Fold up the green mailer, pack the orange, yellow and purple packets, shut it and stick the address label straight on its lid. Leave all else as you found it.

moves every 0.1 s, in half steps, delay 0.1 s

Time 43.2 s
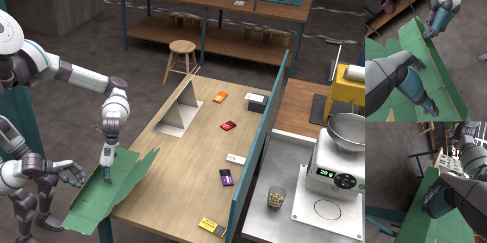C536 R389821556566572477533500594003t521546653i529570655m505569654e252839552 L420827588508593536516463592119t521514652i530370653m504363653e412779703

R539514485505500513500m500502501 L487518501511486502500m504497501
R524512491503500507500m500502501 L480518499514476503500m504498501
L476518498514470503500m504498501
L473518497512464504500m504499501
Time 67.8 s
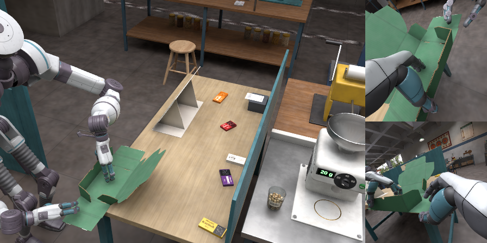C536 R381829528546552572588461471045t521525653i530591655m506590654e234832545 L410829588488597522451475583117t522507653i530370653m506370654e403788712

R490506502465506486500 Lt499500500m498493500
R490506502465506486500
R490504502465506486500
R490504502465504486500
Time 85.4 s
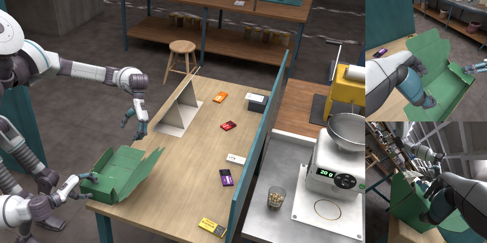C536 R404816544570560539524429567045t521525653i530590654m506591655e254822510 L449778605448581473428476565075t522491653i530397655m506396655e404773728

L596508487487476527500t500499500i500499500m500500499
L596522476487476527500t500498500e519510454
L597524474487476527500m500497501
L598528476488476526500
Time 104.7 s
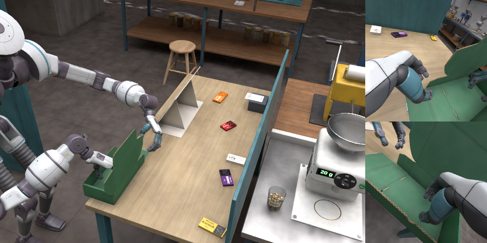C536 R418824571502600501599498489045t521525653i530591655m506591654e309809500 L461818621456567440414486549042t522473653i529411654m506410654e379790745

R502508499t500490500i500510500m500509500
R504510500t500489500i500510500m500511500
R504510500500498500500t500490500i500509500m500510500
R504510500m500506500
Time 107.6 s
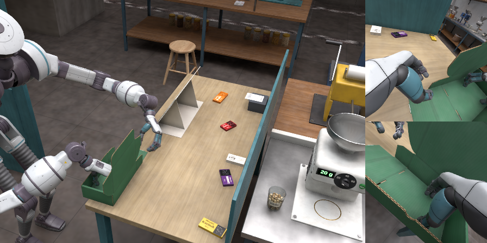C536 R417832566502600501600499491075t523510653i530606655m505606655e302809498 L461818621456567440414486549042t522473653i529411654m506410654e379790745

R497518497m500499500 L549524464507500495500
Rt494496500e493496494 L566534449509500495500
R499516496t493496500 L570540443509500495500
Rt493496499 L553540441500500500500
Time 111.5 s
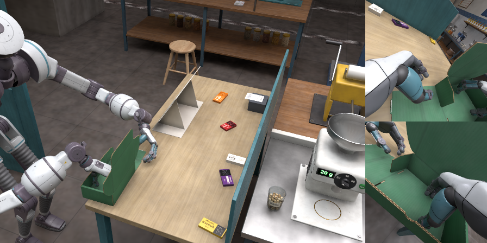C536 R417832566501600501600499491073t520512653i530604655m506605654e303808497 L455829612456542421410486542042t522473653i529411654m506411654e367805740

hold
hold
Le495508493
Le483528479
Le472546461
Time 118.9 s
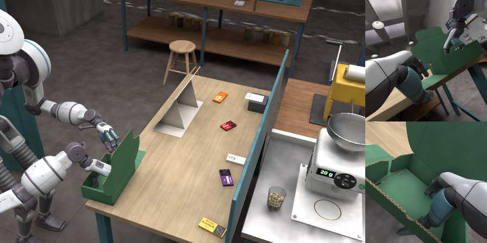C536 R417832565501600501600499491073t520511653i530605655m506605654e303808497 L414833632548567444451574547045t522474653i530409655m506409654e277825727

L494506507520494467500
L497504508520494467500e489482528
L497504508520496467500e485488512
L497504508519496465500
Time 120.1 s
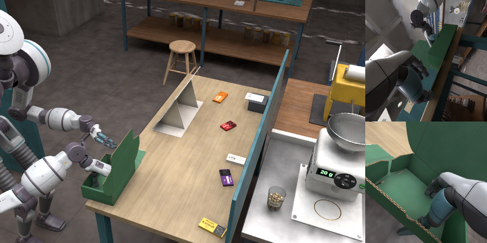C536 R417832565501600501600499491073t520512653i530605655m506605654e303808497 L413835639586539467499567575045t522475653i530409655m506409654e261826711

L501518521526524484500
L503516518527524486500
L504520516526524484500e546488564
L506528515526524484500e544490554
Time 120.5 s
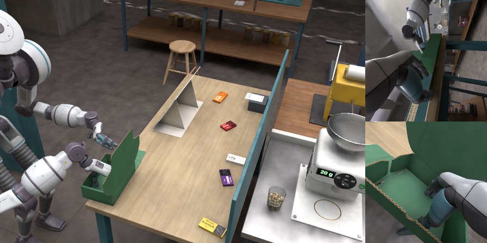C536 R417832565501600501600499491073t520512653i530605655m506605654e303808497 L413838643585535460519551584045t522475653i530409655m506409654e268825721

L509542512523522483500e542500531
L517552506521520481500e544508513
L527546498514514486500e547512506
L536528493507508491500
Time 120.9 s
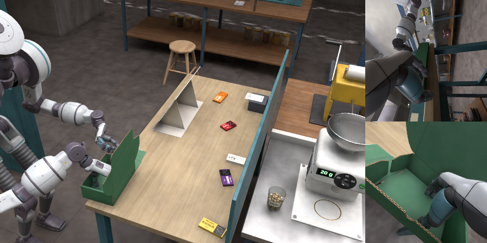C536 R417832565501600501600499491073t520512653i530605655m506605654e303808497 L414846645582531452538532587045t522475653i530409655m506409654e276824728

L541516489503504497500
L544504487
L541500489
L532500490
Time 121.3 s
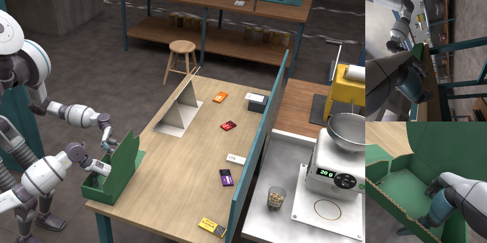C536 R417832565501600501600499491073t520511653i530605655m506605654e303808497 L422849643581529449543528586045t522475653i530409655m506409654e286828727

L519502493
hold
hold
L502500499
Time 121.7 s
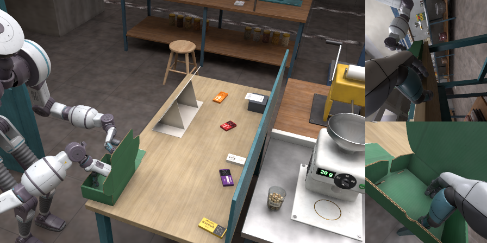C536 R417832565501600501600499491073t520511653i530605655m506605654e303808497 L426849642581529449543528586045t522475653i530409655m506409654e290829726

L502498499
L503488501
L501474504501502502500
L501460504503504501500m499500501
L501452502503506501500
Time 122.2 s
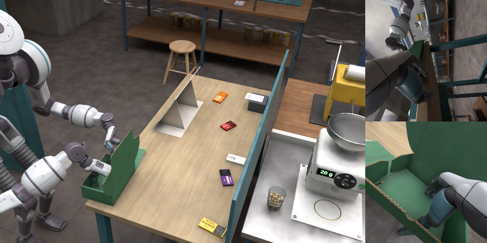C536 R417832565501600501600499491073t520511653i530605655m506605654e303808497 L426846642581530449544528586045t522475653i530409655m506409654e292827729

L501448497500510504500e533482541
L504450494497516510500
L507454491497522516500
L508460488495528521500
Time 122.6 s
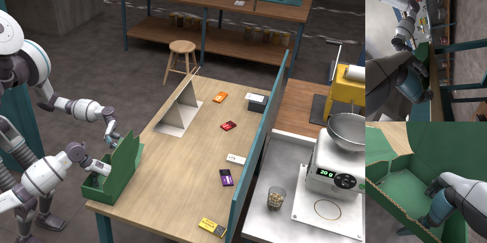C536 R417832565501600501600499491073t520512653i530605655m506605654e303808497 L426837642576532444549529583045t522475653i530409655m505410655e297825736

L508466486494530524500
L506470483494530524500m500499500
L503472480494530524500m500499499
L503474480495530526500
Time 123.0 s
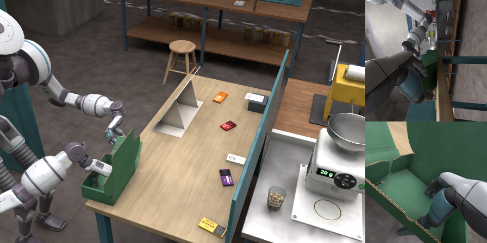C536 R417832565501600501600499491073t520511653i530605655m506605654e303808497 L427829639558540429559540571045t522475653i530409655m505410655e314821743

L502476476493528526500
L502476471493528526500
L501478468494524528500
L502478461494518530500m500498501
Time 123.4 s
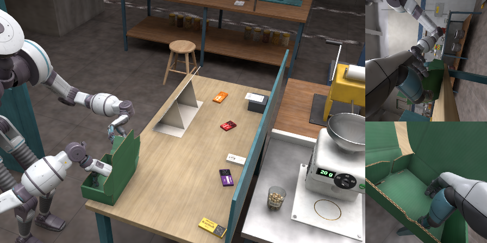C536 R417832565501600501600499491073t520511653i530605655m506605654e303808497 L426824633535545417563554556045t522475653i530409655m506410654e329819743

L503480452494506528500e533506479
L505482445493492526500e509514477
L505488447492478524500e481520477
L508494452493470520500
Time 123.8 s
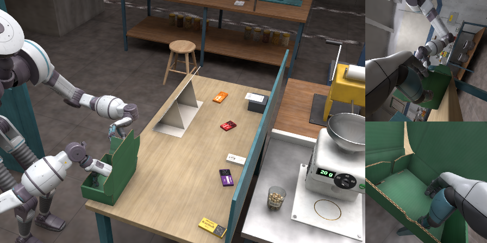C536 R417832565501600501600499491073t520511653i530605655m506605654e303808497 L426819624521546414554568549045t522475653i530409655m506409655e337820738

L508496459495466515500
L505498462496464512500
L498496462497468510500m500501500
L495494459501474508500i499499500
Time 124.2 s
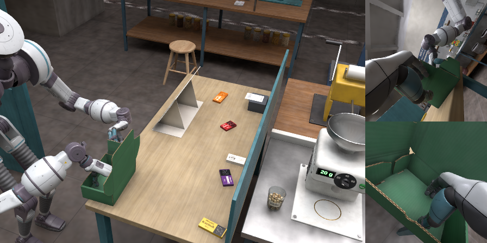C536 R417832565501600501600499491073t520511653i530605655m506605654e303808497 L427818615533546418533576556045t522475653i530410655m506408655e330824734

L493494460503482507500
L493498460503492507500e510496505
L493506460505502509500i500493501
L498510462512508508500i501491502
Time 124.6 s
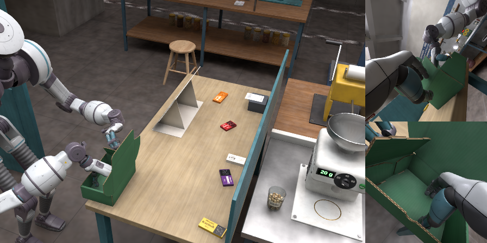C536 R417832565501600501600499491073t518511653i530605655m506605654e303808497 L426817607540550423520577561042t522475653i529415653m506409655e329824735

L501512470517510506500i501492502
L505510479520510503500i502496501
L502508489513506501500
Li501500500
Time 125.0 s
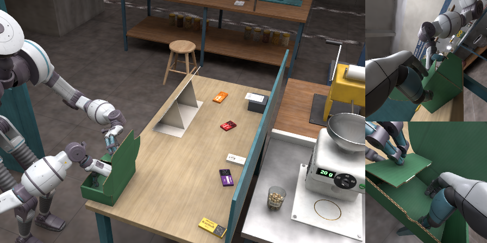C536 R417832565501600501600499491074t519511653i530605655m506605654e303808497 L426819602534559426521571567047t522475653i530406655m506409655e339820737

Li500501500
Li500502500
L502502499i500503499
L502502499504502500500i501504499
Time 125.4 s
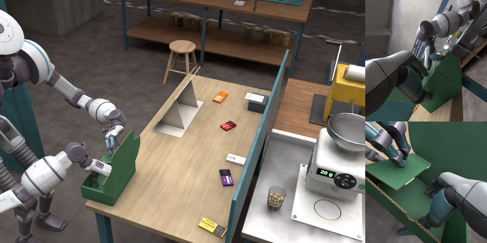C536 R417832565501600501600499491074t519511653i530605655m506605654e303808497 L426819601533560427522570568047t522475653i530405655m506409655e340819738

L506504498512504498500i501505499
L509508496522504496500
L509512495530506495500i500505500
L506514493536506495500i499505500
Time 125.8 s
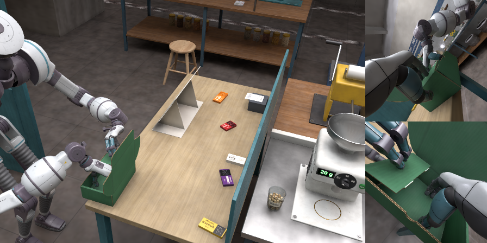C536 R417832565501600501600499491074t519511653i530605655m506605654e303808497 L426820601532565431524564573047t522475653i531407655m506409655e346816740

L503514492538504494500i499505500
L502514493538502494500
L502514493538502494500i500503499
L501518491538502492500
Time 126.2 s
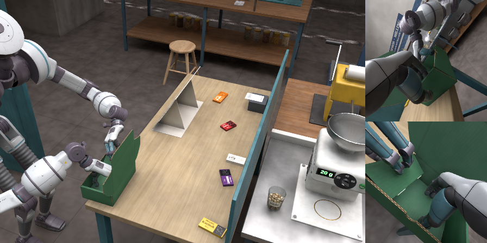C536 R417832565501600501600499491074t519512653i530605655m506605654e303808497 L427822600533579449529543585045t522475653i530410655m506409655e360807743

L500520489538500492500
L499522487538500492500
L503522484534500494500i500501500
L504522481528500494500i500499501m500502500
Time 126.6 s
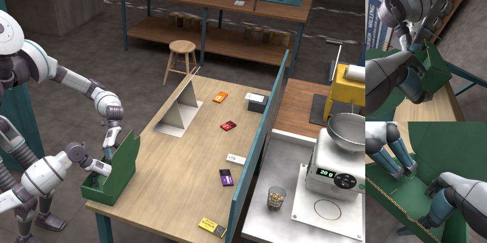C536 R417832565501600501600499491074t519512653i530605655m506605654e303808497 L426826599538588471531518593045t522475653i530411654m506409655e370804738

L508522482521500494500t500496501i500498501m500506500
L511518485516500496500t500496500
L512512491512500498500t500496500m500506500
L506508498510500498500t500495500m500501500
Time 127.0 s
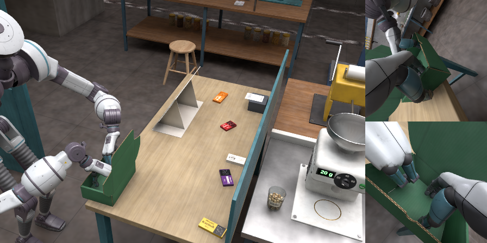C536 R417832565501600501600499491074t519512653i530605655m506605654e303808497 L428830596542590485532501595041t522472653i530408655m506414655e376806730

L504506500507500497500
L503506503507500497500t500496500
L503506503507500497500t500496500
L503506503507500497500t500493498i500507499m500504499
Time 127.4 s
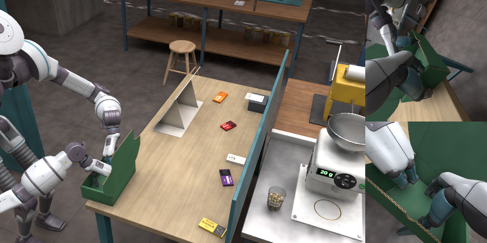C536 R417832565501600501600499491074t519511653i530605655m506605654e303808497 L429831597544590491532494595035t522467653i530408655m506415655e379805727

L503504503506500500500t501484496i500513498m500507498
L503504503508500499500t502478493i500517496m500509497
L503502501507500497500
L501502502507500497500t502483495m501508498
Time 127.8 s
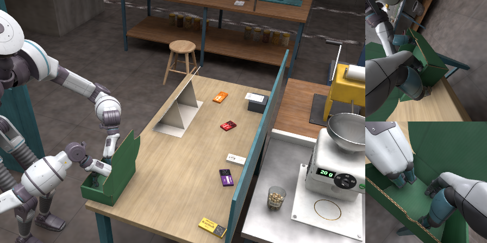C536 R417832565501600501600499491074t519511653i530605655m506605654e303808497 L429832598544589495532490594023t522460652i530415654m506419654e380805726

L501502504506500498500t501488497i500508499m501505499
L502502506t501486496i500509498m500506499
L502502506504500499500t501484495i500510498m500506498
L502502506t502482494i500513497m500507498
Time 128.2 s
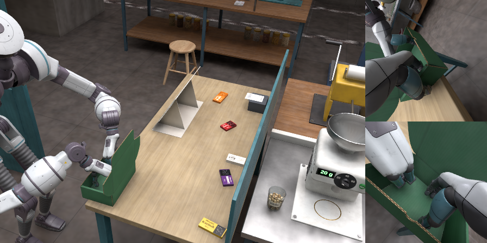C536 R417832565501600501600499491074t519511653i530605655m506605654e303808497 L429832598546589497532486594020t522458652i530416654m506420654e381804726

L505502507501498502500m501507497
L503500507493500505500t502482493i500514496m501509497
L503498507479500508500t502483494m500509497
L502498506469500509500m500508498
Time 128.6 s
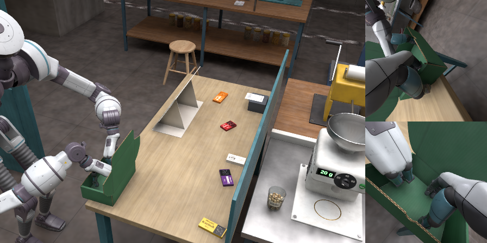C536 R417832565501600501600499491074t519511653i530605655m506605654e303808497 L429832599545589497532488594012t522454651i530420653m506423653e380804727

L502496506464500512500t501491498i499504499m500505499
L502496506464500512500
L502496506464500512500t501493498i500501500
L501498504468500510500t501490497i500503500m500506498
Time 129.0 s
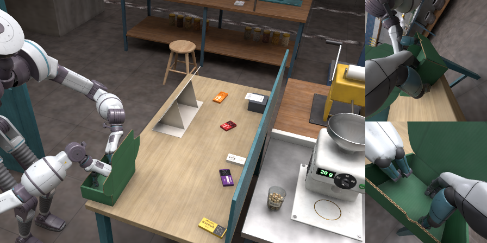C536 R417832566501600501600499491074t518511653i530605655m506605654e303808497 L430831600537589473532515594008t522453651i529425652m506425654e370804738

L503498503475500507500t501487496i500504500m500507498
L503498501484500504500t501485495i500505499m500509497
Lt502482494i500506498m500510496
hold
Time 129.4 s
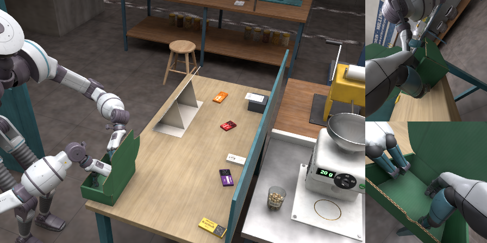C536 R417832565501600501600499491074t519511653i530605655m506605654e303808497 L430831600533586460531530590007t522453651i530426653m506425655e367805740

Lt502481493i500507498m501511495
Lt502481493m501512495
hold
Lt502480493
hold
L499500496509500496500
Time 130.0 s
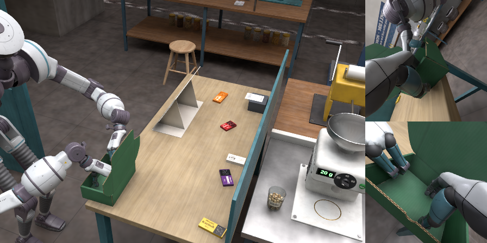C536 R417832565501600501600499491074t519511653i530605655m506605654e303808497 L430831600533585460531531590005t522452652i530428652m506426655e366805740

L498502494521500494500
L497504493529498491500
L497506493534498489500
L497508493536498488500
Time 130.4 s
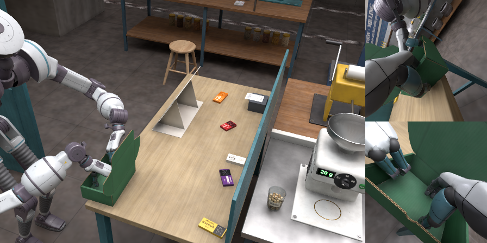C536 R417832565501600501600499491074t519511653i530605655m506605654e303808497 L430831600536588470532519593005t522452652i530428653m506427654e371804738

L499510492538500488500
L499514492538500488500
L499516492539498490500
L500520494537498490500
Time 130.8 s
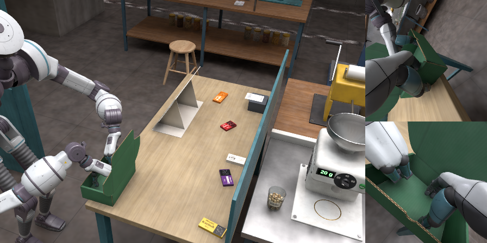C536 R417832565501600501600499491074t519511653i530605655m506605654e303808497 L430831599545589492533492594004t522452652i530428652m506429653e379803730

L500522496535498491500
L501522497527498492500t502479491i500509497m500505498
L502522499518498495500
L503520501510500498500
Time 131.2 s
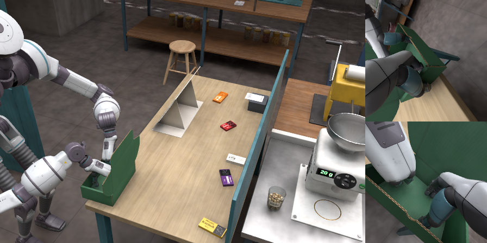C536 R417832565501600501600499491073t519512653i530605655m506606654e303808497 L429832599551585511531470590004t522454652i530428652m506431652e386803720

L503520503
hold
hold
R504506505499498498500 L504516505495498504500t502480492i500506498m501503499
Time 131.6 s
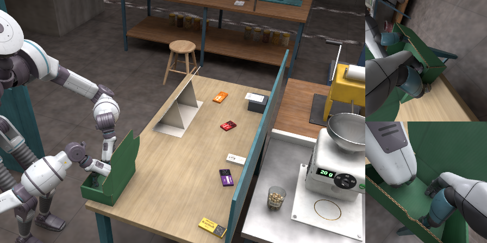C536 R417832565501600501600499491073t519512653i530605655m506606654e303808497 L429832598552584513530467589005t522455652i530429652m506431652e387803719

R509498507 L505512507484498508500t501481494i500505499m500502500
R510492498499498496500 L505510507475500512500t501482494m500502500
R505488485499498498500t502499500i500501500 L505506507470500511500t501483495i500504499
R501492468t501499500 L504506505470500511500t501485495
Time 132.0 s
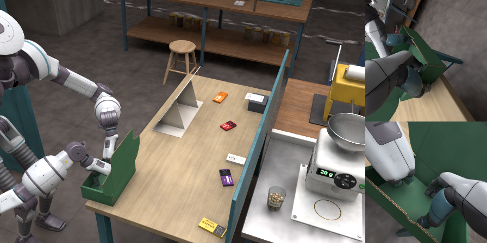C536 R418830565502600500600498493074t521511654i530606655m506606654e303808496 L429832599546589499532485594005t522454652i530428652m506430653e382803726

R501498457502498499500 L507504502472498511500
R514504458502496499500m500501501 L518504497481496505500t501487495
R530504467500492500500 L529502493490492502500t501488496m501505498
R548502475500490500500 L536504486496490501500t502487496i500507498m501507497
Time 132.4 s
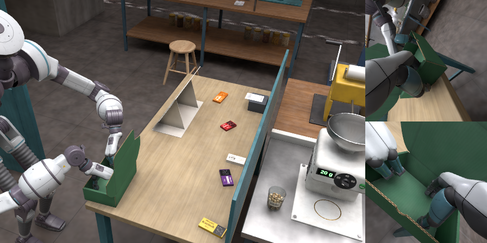C536 R421830557502600501600498496076t521510654i530606655m506607655e302805493 L432831598542590487530500596005t522452652i530427653m506428654e378804730

R558502478500490500500 L541502484500488500500
R561500479500490500500 L543502484500488500500t501490497i500506498
R561500481500488500500 L543502484500488500500t501488496i499507498
R559500482502488499500e538480498 L544502486500488500500m500507497
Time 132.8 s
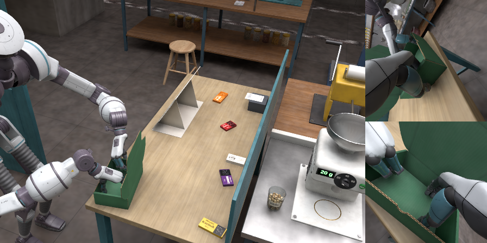C536 R431830553501600501600499503076t521510654i530606655m506607655e307803493 L440831595543590490523501597005t522453652i530427653m506428654e380805726

R559500480501488497500 L543502484500488500500t501491497i500505498m500506498
R552494480499490498500 L539502485500488500500t500497499i501502499m500502499
R543482484500490500500 L536502486500490500500t500501500i501500500m500499500
R524452491 L522502491499494498500i500499500
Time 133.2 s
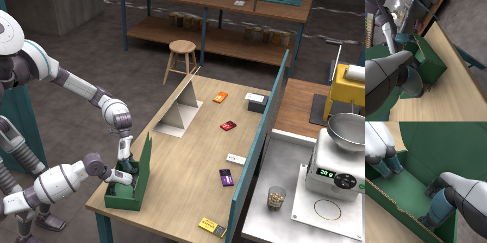C536 R444828549501600501599499512076t521510654i530606655m506607655e317798493 L449832591543590494514500599006t522454652i530427653m506428654e384806718

R505428496 L513502495499496498500i500499500m500499500
R496420500 Lt500501500i500498500m500499500
R494432500 Lt500503500i500497500m500497500
R496458501500498500500 Lt500510500i500492501m500492500
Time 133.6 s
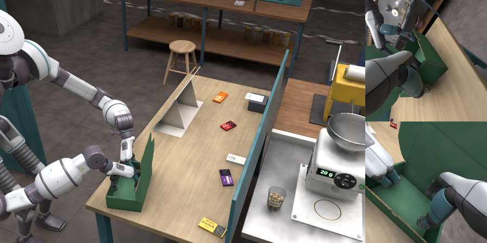C536 R444815549502600501599498513076t521510654i530606655m506607655e320794492 L451832591544590494512500599010t522455652i530425653m506426654e384807717

R500482500 Lt500513501i500488501m500488500
R500498500500500500500 Lt500511501i500489501
Li500494500m500495500
Lt500503500i500499500
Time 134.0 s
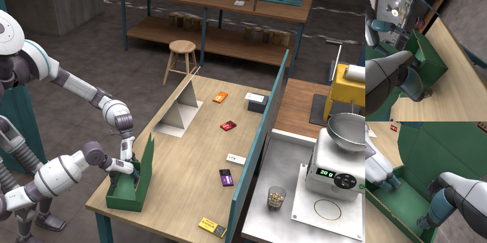C536 R444811549502600501599498514076t521510654i530606655m506607655e321792491 L451832591544590494512500599034t522468653i530413654m506414654e384807717

Li500501500
Li500502500
R502500499
hold
hold
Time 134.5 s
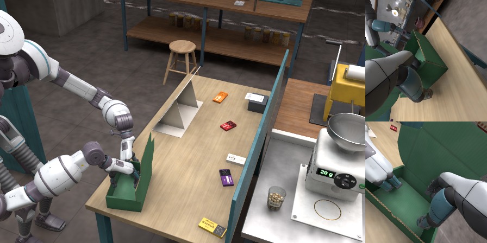C536 R444811549502600501599498514076t521510654i530606655m506607655e321792491 L451832591544590494512500599036t521470653i530414654m506414654e384807717

hold
L498500501
hold
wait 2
R488478485 L500474500t500504500i500497500m500497500e506498493
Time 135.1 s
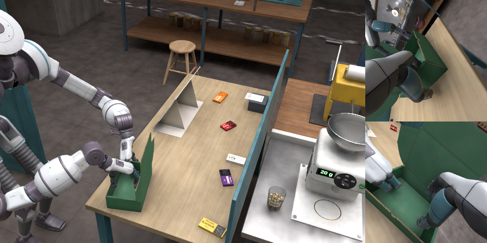C536 R444811549502600501599498514076t521510654i530606655m506607655e321792491 L450832591544590494512500599036t521470653i530414654m506414654e384807717

R473458469 L501446502
R451450450 L501420502
R430462441501502502500e435470448 L500418504t500502500i500498500m500498500
R419468434501504502500 L507420519t500505500i500495500m500495500
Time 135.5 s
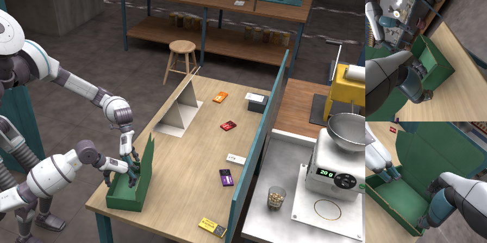C536 R437804542502600501599498514076t521510654i530606655m506607655e317789486 L451820591544590494512501599042t521473653i530411654m506411654e386805717

R417472433501504502500 L518432540t500508500i500492500m500492500
R415476434501504502500 L531448570t500510500i500490500m500490500
R415474434501504502500 L540462588t500511500i500489500m500490500
R412476433499504503500 L545466596t500511500i500489500m500490500
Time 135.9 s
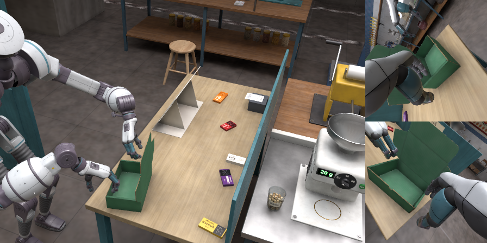C536 R418797526502600501599498510076t521510654i530606655m506607655e294781473 L456806604544590494512501599065t521484653i530399654m506399654e390795725

R412476433499504503500 L548464593t500510500i500490500m500490500
R412474431 L554462586
R416474431501504502500 L563462577m500497500
R426478440e402424469 L579462562e519470506
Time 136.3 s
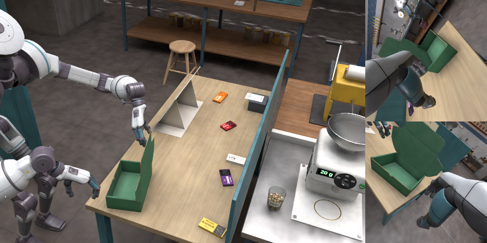C536 R400792512502600500600498508076t521510654i530606655m506607655e272769465 L467798622544590493513501599084t521494653i530390654m506390654e390787736

R442484454501502502500 L591464547
R466490472501502502500 L589472530
R487498488 L576480520
R499500496 L545488511502498499500
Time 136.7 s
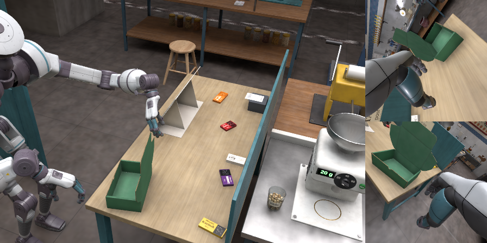C536 R391790506501600501600499506076t521510654i530606655m506607655e261759462 L483793629543590493513501599084t521494653i530390654m506390654e394783734

L517496504
hold
L497500499
hold
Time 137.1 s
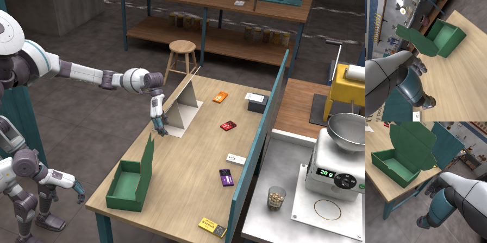C536 R391790506501600501600499506076t521510654i530606655m506607655e260759461 L487792630544590494512500599084t521494653i530390654m506390654e397782732

hold
hold
R500502500
hold
